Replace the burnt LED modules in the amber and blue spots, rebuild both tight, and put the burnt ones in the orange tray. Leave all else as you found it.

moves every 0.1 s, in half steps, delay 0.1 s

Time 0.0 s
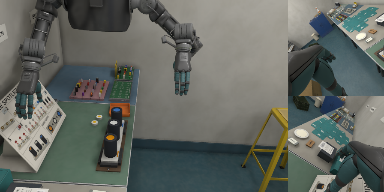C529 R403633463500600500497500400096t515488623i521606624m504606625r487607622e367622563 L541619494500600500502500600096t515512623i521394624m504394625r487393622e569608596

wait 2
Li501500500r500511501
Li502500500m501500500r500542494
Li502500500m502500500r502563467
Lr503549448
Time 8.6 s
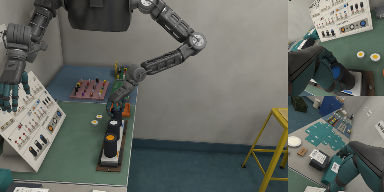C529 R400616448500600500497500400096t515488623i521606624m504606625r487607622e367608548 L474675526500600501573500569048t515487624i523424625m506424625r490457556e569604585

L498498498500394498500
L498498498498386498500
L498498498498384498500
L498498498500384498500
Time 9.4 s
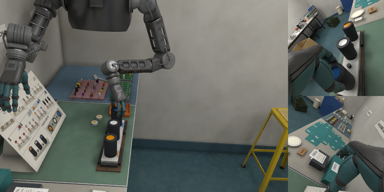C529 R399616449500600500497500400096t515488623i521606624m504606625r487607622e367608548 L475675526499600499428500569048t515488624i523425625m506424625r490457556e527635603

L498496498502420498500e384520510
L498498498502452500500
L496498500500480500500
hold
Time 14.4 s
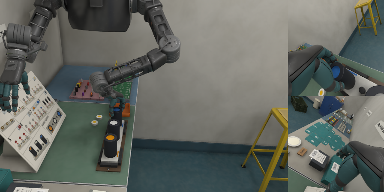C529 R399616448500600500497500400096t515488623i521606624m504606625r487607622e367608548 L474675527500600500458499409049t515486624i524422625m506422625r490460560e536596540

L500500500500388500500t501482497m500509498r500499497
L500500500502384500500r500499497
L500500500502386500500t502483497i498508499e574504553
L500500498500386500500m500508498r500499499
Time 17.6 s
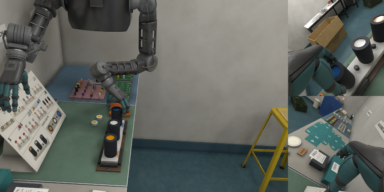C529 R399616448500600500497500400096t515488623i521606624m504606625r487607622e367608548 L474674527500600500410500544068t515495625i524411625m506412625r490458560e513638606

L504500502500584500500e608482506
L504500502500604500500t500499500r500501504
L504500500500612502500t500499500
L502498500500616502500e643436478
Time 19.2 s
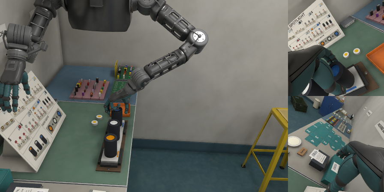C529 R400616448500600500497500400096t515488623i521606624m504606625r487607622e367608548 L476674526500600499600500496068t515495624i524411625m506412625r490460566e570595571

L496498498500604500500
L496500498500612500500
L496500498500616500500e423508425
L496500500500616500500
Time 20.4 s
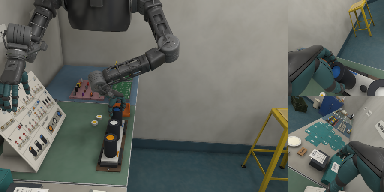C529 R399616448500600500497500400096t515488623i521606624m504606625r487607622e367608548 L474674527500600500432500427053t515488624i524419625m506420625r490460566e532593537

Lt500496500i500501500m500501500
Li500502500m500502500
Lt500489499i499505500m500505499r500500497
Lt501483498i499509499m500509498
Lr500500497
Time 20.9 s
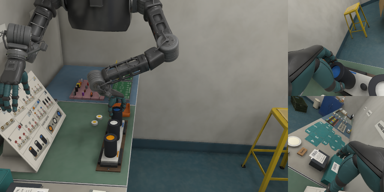C529 R399616448500600500497500400096t515488623i521606624m504606625r487607622e367608548 L474674527500600500431500428051t515486625i524420626m506421626r490460565e531593537

L500500500500480500500t501482497i499510498m500510497r500500497
L502500500500452500500i499510499m500510498r500500497e520504509
L502500502500422500500r500500497
L502500502500400500500r500499497
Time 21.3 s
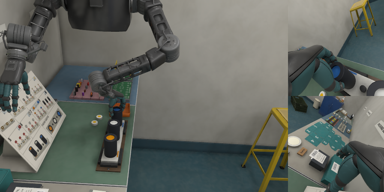C529 R399616448500600500497500400096t515488623i521606624m504606625r487607622e367608548 L474674527499600500449500414049t515485624i524421625m506422625r490460561e535595539

L502500500500390500500
L502500500502386500500e568506545
L502500500502386500500r500499498
L502500500500386500500
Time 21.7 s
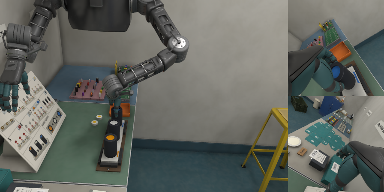C529 R399616448500600500497500400096t515488623i521606624m504606625r487607622e367608548 L474674527500600500527500404049t514486624i524422626m506422625r490459558e549596548

L502500500500384500500
L502500500500384500500t503482497r500499499e575486569
L502500500500392500500
L502500502500402500500
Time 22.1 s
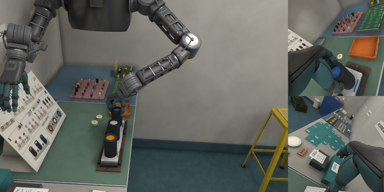C529 R399616448500600500497500400096t515488623i521606624m504606625r487607622e367608548 L475674526500600500584500446049t514486624i524422626m506422625r490458556e561596559

L502500502500408500500
L502500502500412500500e532508563
L500500504498414500500e519534579
L500500504498416500500e509546580
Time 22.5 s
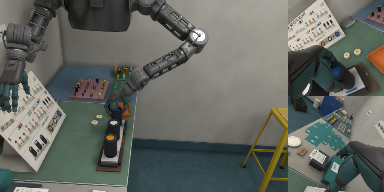C529 R399616448500600500497500400096t515488623i521606624m504606625r487607622e367608548 L475674526500600501598500519049t515485624i524422626m506422625r490457556e571596575

L502500504500418500500
L502500502500420498500t504482498
L500500502500412498500
L500500502498398498500
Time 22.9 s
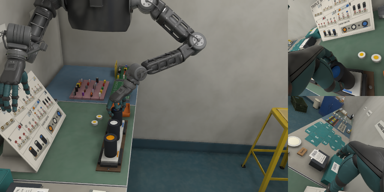C529 R399616448500600500497500400096t515488623i521606624m504606625r487607622e367608548 L475674526500600501570500571049t515485624i524421626m506422625r490457556e569606588

L500500502498388498500
L500500502500384498500
L500500502500384498500
L500500502500384498500
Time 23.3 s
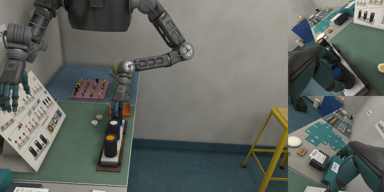C529 R400616448500600500497500400096t515488623i521606624m504606625r487607622e367608548 L475674527499600501498499600049t516486625i524422626m506422625r490457556e550625601

L498500500500384498500e357568522
L498500500500384496500
L498498500502394496500
L498498500502412498500t501482497i499508499m500507498e390522492
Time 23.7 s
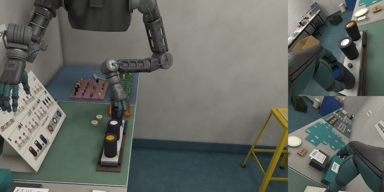C529 R400616449500600500497500400096t515488623i521606624m504606625r487607622e367608548 L475674527499600500425500566049t516486625i524422626m506423625r490457556e521637605

L498500500500444498500t501491499i499504499m500504499
L496500502500476498500t501500500i500499500m500500501
Lt501502500i500497500m500498500
Lt501505500i500496500m500496500
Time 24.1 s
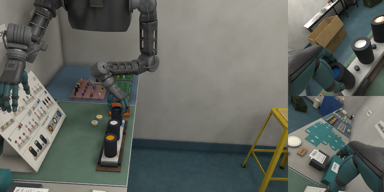C529 R399616448500600500497500400096t515488623i521606624m504606625r487607622e367608548 L475674527500600500407500537050t515487625i524421625m506422626r490457556e513638604

L498500500500502500500t500510500i500490500m500490499r500501503
Lt500507500m500489500r500502506
L500500500500522500500t499503500i500495500m500494500r500503506
L500500502500550500500m500499500r500501506
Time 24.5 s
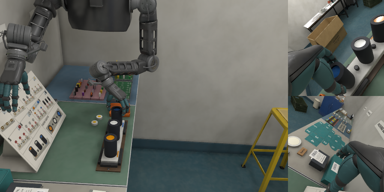C529 R399616448500600500497500400096t515488623i521606624m504606625r487607622e367608548 L475674527500600500408500539070t516496625i524411626m506411625r490459560e514638604

L502500502500580500500i500501500r500500504
L504500500500600500500m500501500r500500503e628468499
L504498500500612500500
L502498500500614502500e643434480
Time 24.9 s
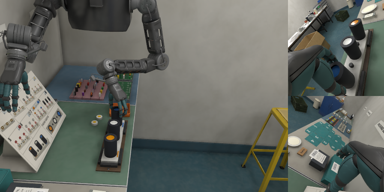C529 R399616449500600500497500400096t515488623i521606624m504606625r487607622e367608548 L475674527500600500447500585069t515495625i524412626m506411625r490460565e538632604

L500498500500616502500
L500500500500616502500
L502500500500614502500
L502498498500612502500e583404431
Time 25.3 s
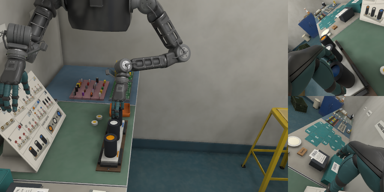C529 R400616448500600500497500400096t515488623i521606624m504606625r487607622e367608548 L475674527501600500528499596069t515495625i524412626m506411625r490460566e563615596

L502498496500604504500
L502498494500590504500
L500498496500580502500
L500498496500578502500
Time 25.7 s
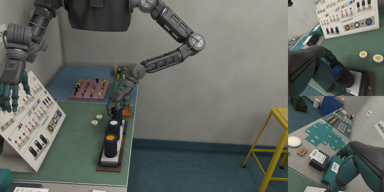C529 R400616448500600500497500400096t515488623i521606624m504606625r487607622e367608548 L476674527501600500584500554069t515495625i524412626m506411625r490460566e571600582

L500500496502580502500
L500500496502580500500
L496498496500586500500
L496498498500594502500
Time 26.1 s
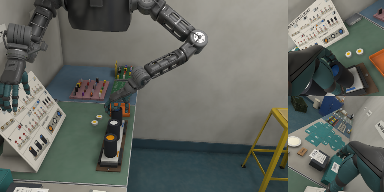C529 R400616448500600500497500400096t515488623i521606624m504606625r487607622e367608548 L476674527501600500600499500069t515495625i524412626m506411625r490460566e568597571

L496498498500602502500e449512434
L498500498500608500500
L498500496500614500500
L496500498500616500500
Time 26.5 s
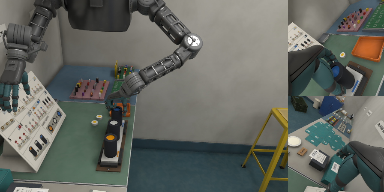C529 R400616448500600500497500400096t515488623i521606624m504606625r487607622e367608548 L475674526500600499580500440069t515495625i524412626m506411625r490460566e560599560

L496500500500616500500e421498431
L498500500500616498500e425482433
L500500500498616498500t500497500i500504500m500505500
L500500500498614498500
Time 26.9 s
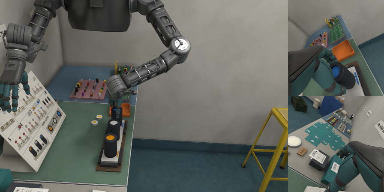C529 R400616448500600500497500400096t515488623i521606624m504606625r487607622e367608548 L475674526499600500498500400069t515495625i524412626m506411625r490460566e540598544

L498502502498604498500t500497500i500505500m500505500e447484464
L498502502500584500500t500497500i500505500m500505500e459470464
L500500500500554500500t500497500i500505500m500505500e473468471
L502500498500524498500t500497500i500505500m500505500
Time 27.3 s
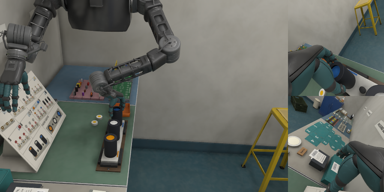C529 R399616449500600500497500400096t515488623i521606624m504606625r487607622e367608548 L474674527499600500435500424058t515491625i524418626m506419625r490460566e532592537

Lt500496500i500505500m500505500
Li499500500m501500500
L500500498498500502500t500496500m500499500
Lt500499500i499502500m500502500
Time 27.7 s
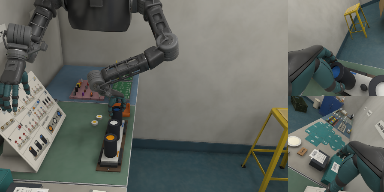C529 R400616449500600500497500400096t515488623i521606624m504606625r487607622e367608548 L474674527500600500431500428053t515488625i524420626m506420626r490460566e531592536

L500500500500500500500t500493499i500506499m500506499r500500499
L500500500500490500500t501486498i500509499m500509498r500500497
L500500500500468500500t501483498i499510499m500510498
L500500502500440500500t501482498i499511499m500511498r500500497
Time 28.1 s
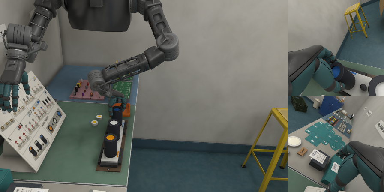C529 R399616449500600500497500400096t515488623i521606624m504606625r487607622e367608548 L474674527500600500433500426050t515486624i524422625m506421625r490460564e532592536

L500498502500414500500r500500497
L500498500500398500500t502482497e553510530
L500500498500394500500r500500497
L500500498500394500500
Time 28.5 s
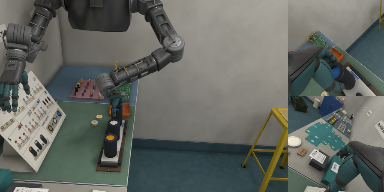C529 R399616448500600500497500400096t515488623i521606624m504606625r487607622e367608548 L475674527500600500493500400049t514486625i524423626m506423626r490460560e543595543

L500500498500392500500r500499497
L500498498500392500500e574496557
L502498500500392502500
L502500500500394502500r500499499
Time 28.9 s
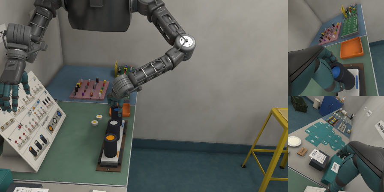C529 R399616449500600500497500400096t515488623i521606624m504606625r487607622e367608548 L474674527501600500557500418049t515486624i524423626m506423626r490459557e554596552

L502500500500394500500
L502500500500398500500e556478556
L502500500498406500500t503482497r499499499
L502500500500414500500e532508561
